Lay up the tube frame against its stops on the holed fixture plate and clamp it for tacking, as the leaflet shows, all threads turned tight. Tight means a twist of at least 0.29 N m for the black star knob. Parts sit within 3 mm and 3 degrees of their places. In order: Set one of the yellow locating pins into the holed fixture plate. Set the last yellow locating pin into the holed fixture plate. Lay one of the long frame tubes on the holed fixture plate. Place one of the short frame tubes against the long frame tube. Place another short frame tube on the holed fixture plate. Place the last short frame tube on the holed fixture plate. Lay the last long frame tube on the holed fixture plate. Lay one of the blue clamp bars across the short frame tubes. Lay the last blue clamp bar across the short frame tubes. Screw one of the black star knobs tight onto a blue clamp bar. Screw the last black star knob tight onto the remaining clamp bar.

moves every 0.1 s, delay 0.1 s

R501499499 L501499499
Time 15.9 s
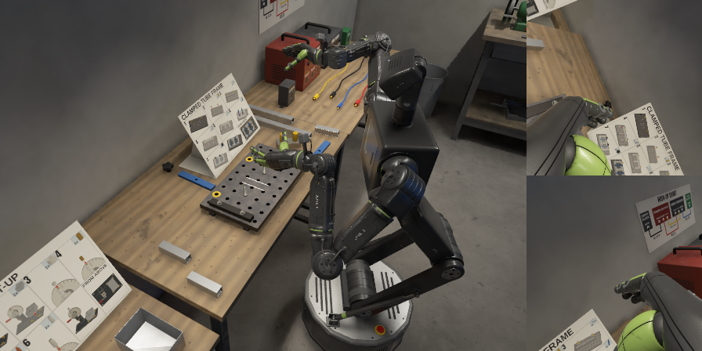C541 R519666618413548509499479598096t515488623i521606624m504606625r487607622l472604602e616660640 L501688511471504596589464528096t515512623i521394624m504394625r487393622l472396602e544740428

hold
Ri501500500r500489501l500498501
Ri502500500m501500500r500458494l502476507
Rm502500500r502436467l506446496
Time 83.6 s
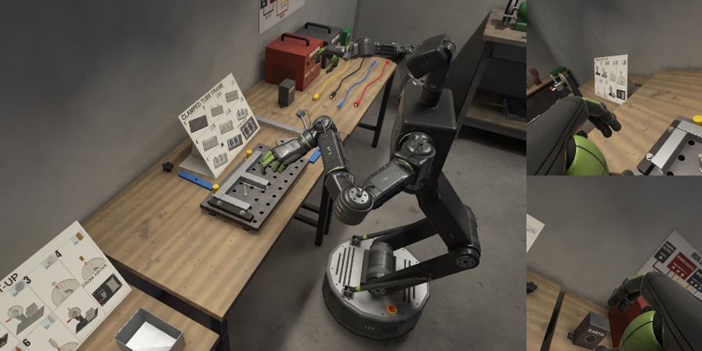C541 R564692660463589528434454559051t515514624i524580626m506580625r490540566l478539559e659685673 L504707498459591503580534550050t515486624i524421625m506421625r490460566l478461560e557688437

L515467467491509504500
L513471471492507504500
L509478478494506503500
L505486487496504502500
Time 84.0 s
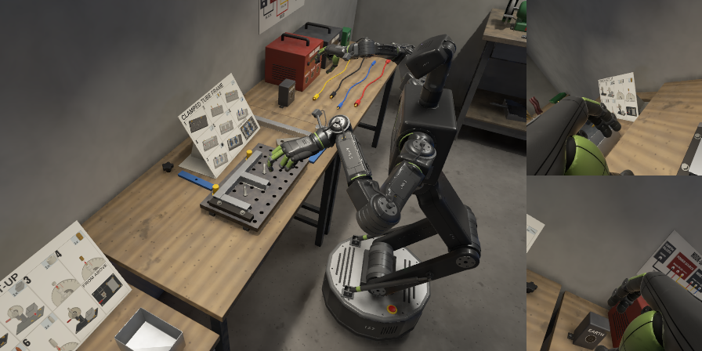C541 R564692660463589528434454559051t515514624i524580626m506580625r490540566l478539559e659685673 L510694485455589498583543535050t515486624i524421625m506421625r490460566l478461560e571685425

hold
hold
L500500500
hold
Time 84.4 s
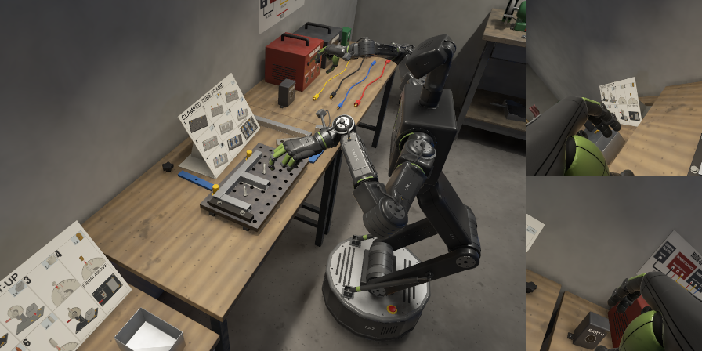C541 R564692660463589528434454559051t515514624i524580626m506580625r490540566l478539559e659685673 L510692483453588496583545532050t515486624i524421625m506421625r490460566l478461560e575685422

B500502498
B500507491
B501515482
B501524472
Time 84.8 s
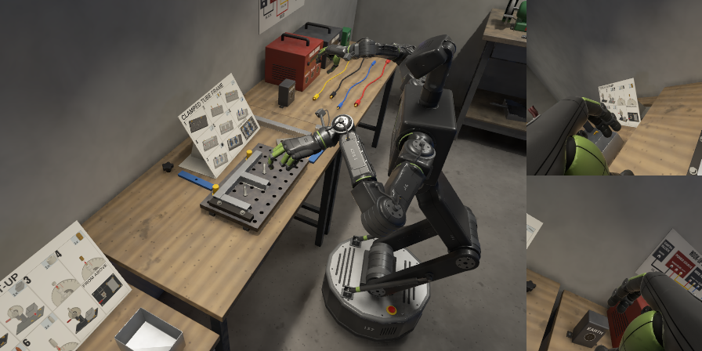C541 R566692660463589528435454560051t515514624i524580626m506580625r490540566l478539559e660685672 L509691484453588497584545530050t515486624i524421625m506421625r490460566l478461560e573685422

B502532463
B503540454
B504546447
B504551440
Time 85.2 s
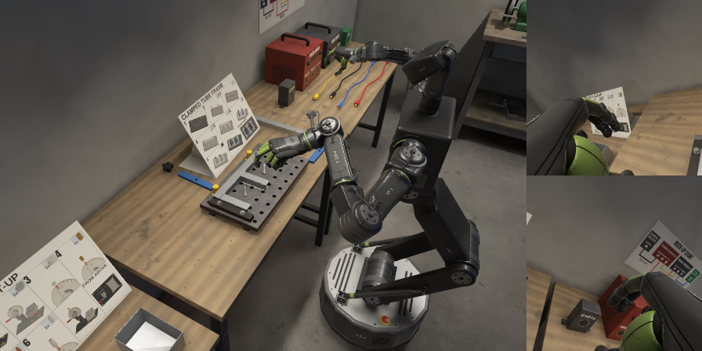C541 R575692654467589533443454568051t515514624i524580626m506580625r490540566l478539559e669685657 L498692486453588503587545520050t515486624i524421625m506421625r490460566l478461560e557685417

B505556433
B506560429
B507563426
B507566422
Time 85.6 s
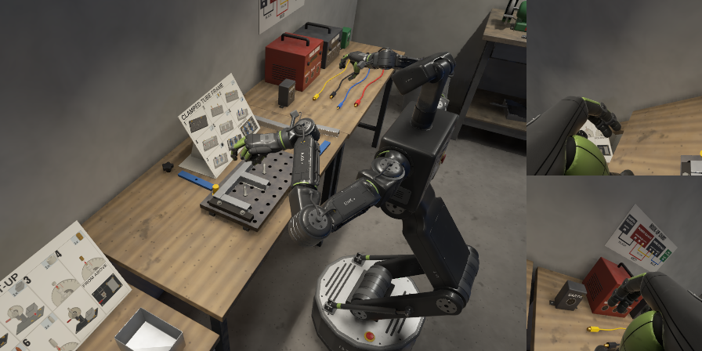C541 R590692643474589539457454578051t515514624i524580626m506580625r490540566l478539559e682685628 L480691493455588512589545502050t515486624i524421625m506421625r490460566l478461560e525685415

B507567421
B507566422
B507565423
B506563426
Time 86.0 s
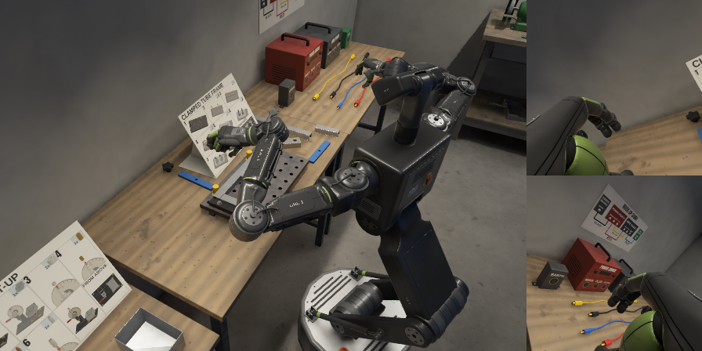C541 R603691625484588544477454585051t515514624i524580626m506580625r490540566l478539559e689685590 L461692506459588523587545481050t515486624i524421625m506421625r490460566l478461560e486685420

B506561429
B505557434
B505552439
B504545446
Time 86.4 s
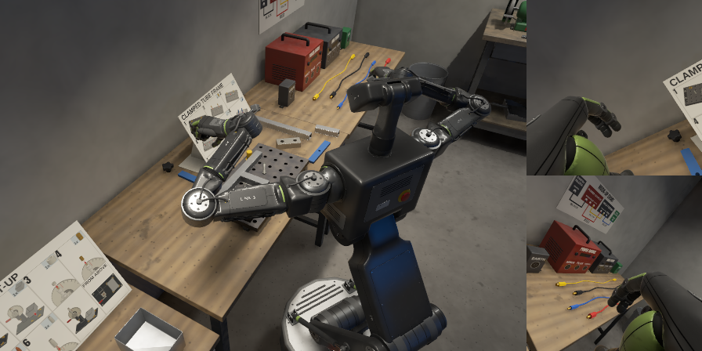C541 R610691609494589546495454588051t515514624i524580626m506580625r490540566l478539559e688685555 L447692521465588530582545464050t515486624i524421625m506421625r490460566l478461560e453685432

B503539454
B502532463
B501524472
B501515481
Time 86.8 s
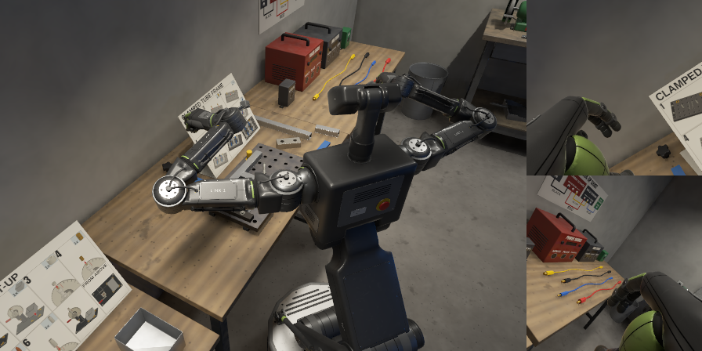C541 R613691598500589546507454588051t515514624i524580626m506580625r490540566l478539559e683685532 L440692533469589535576545453050t515486624i524421625m506421625r490460566l478461560e433685444

B500508491
hold
hold
hold
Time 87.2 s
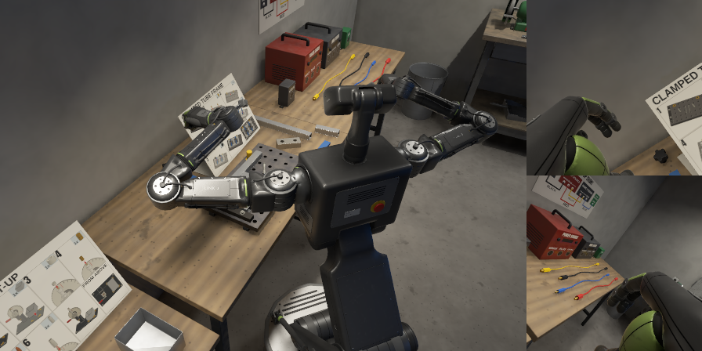C541 R614692596501589546509454588051t515514624i524580626m506580625r490540566l478539559e681685527 L439692535470588536575545451050t515486624i524421625m506421625r490460566l478461560e428685447

hold
hold
R493508506498500502500
R487517514496501504500
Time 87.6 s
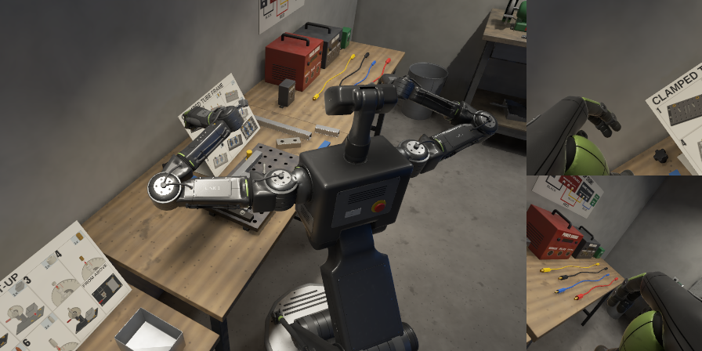C541 R614692596500589546509454588051t515514624i524580626m506580625r490540566l478539559e681685527 L439692535470588535575545451050t515486624i524421625m506421625r490460566l478461560e429685447

R481526522494501506500
R478531527493502508500
R476534528493502509500
R475534528494502510500
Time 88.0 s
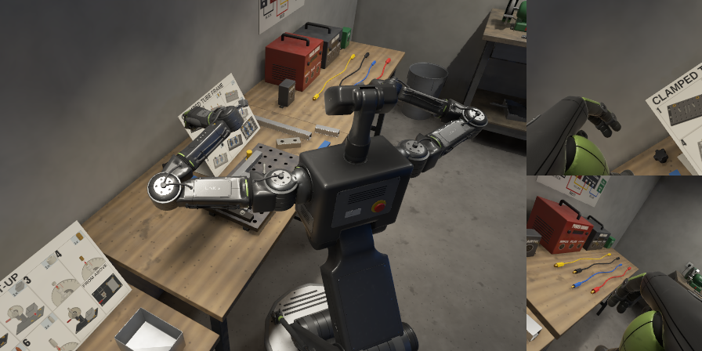C541 R605704606492592537515464592051t515514624i524580626m506580625r490540566l478539559e676685535 L439692535470588535575545451050t515486624i524421625m506421625r490460566l478461560e429685447

R476534527494503510500
R476534527493503510500
R476534527494503510500e480506521
R476534528494503511500e479508519
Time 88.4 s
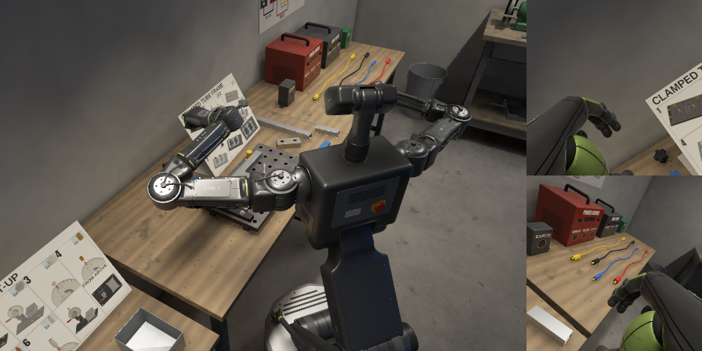C541 R594720617480594528523477594051t515514624i524580626m506580625r490540566l478539559e668689545 L439692535470588535575545451050t515486624i524421625m506421625r490460566l478461560e429685447

R476533528495503511500
R476533527495504511500
R476533527495505511500
R476534526495504511500
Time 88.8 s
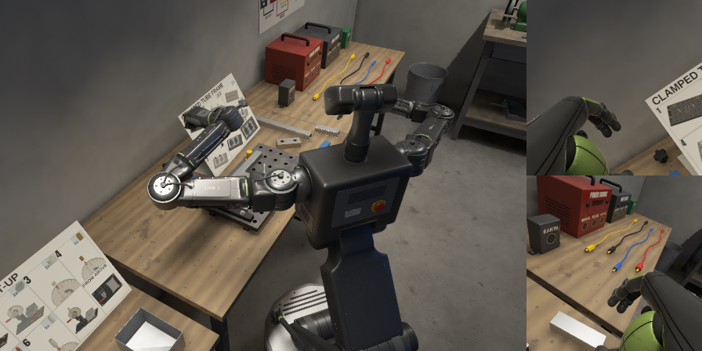C541 R583735629467592521531489594051t515514624i524580626m506580625r490540566l478539559e658694553 L439692535470588535575545451050t515486624i524421625m506421625r490460566l478461560e429685447

R479535523496504510500
R483534519497504508500
R490529512498503505500e484512506
R496521505e491508503
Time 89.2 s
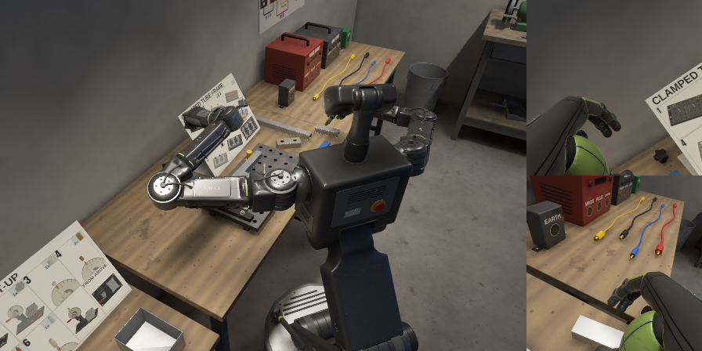C541 R573750639456588517537500593051t515514624i524580626m506580625r490540566l478539559e647702559 L439692535470588535575545451050t515486624i524421625m506421625r490460566l478461560e429685447

R499511501501500501500e497503501
Re499503500
hold
hold
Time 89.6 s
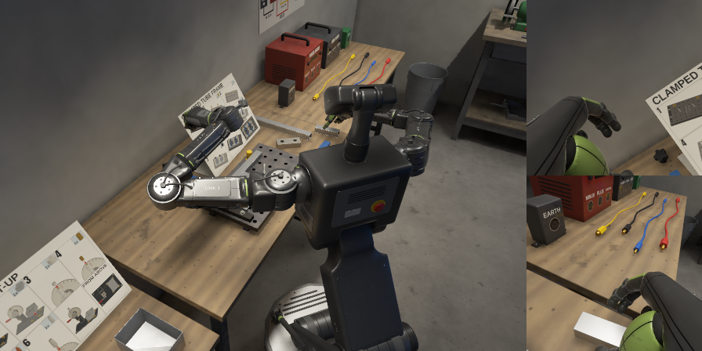C541 R573755639455588518537500593051t515514624i524580626m506580625r490540566l478539559e645704560 L439692535470588536575545451050t515486624i524421625m506421625r490460566l478461560e429685447

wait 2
R500498500
hold
R500498500
hold
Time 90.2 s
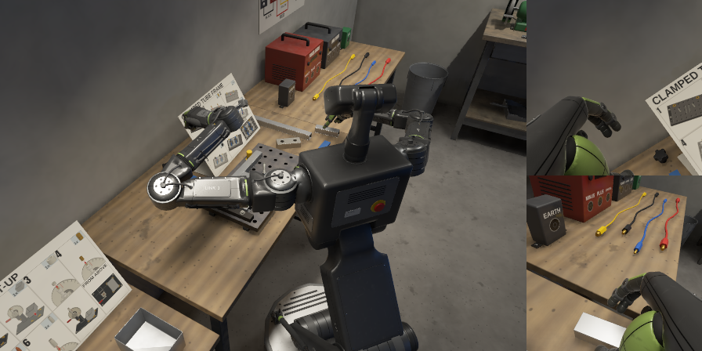C541 R573755640455588518537500593051t515514624i524580626m506580625r490540566l478539559e645704560 L439692535470588535575545451050t515486624i524421625m506421625r490460566l478461560e429685447

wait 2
R503503498t500505500i500495500m501495500
R505507497500501500500
R506511497i500495500m500495500
R505513498t500504500i500495500m500495500
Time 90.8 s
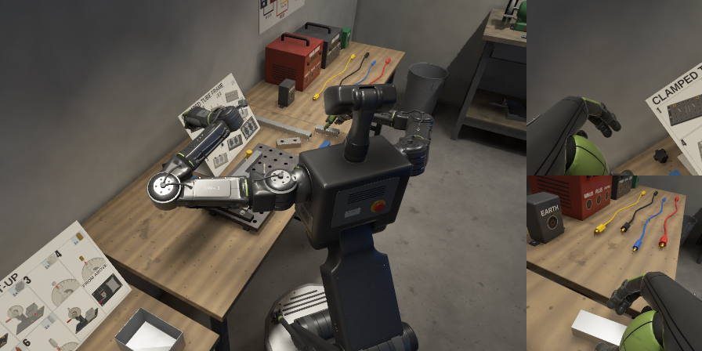C541 R574756639455588518538500593044t515517624i524576626m507576625r490540566l478539559e645705559 L439692535470588535575545451050t515486624i524421625m506421625r490460566l478461560e429685447

R504513499i500495500m500495500
R501512499t500503500i500495500m500495500
R500508499t500503500i500494500m500495500
R501505499t499503500i500494500m500495500
